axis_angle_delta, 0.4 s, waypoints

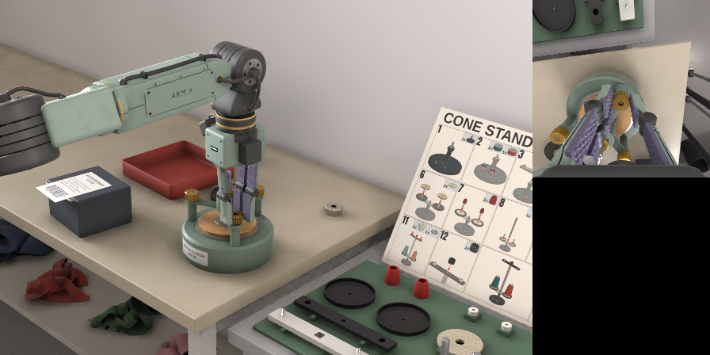R 490 -374 914, 0 0 -100, -99 13 0, 23. Base. Camera -433 -1293 1571, 67 62 -42, 69 -73 2

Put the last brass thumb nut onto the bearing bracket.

position: 0.0 0.0 -0.1; rotation: 0.00 0.00 -1.00 50.7; gripper: 1.5
base: 0.0 0.0 0.0
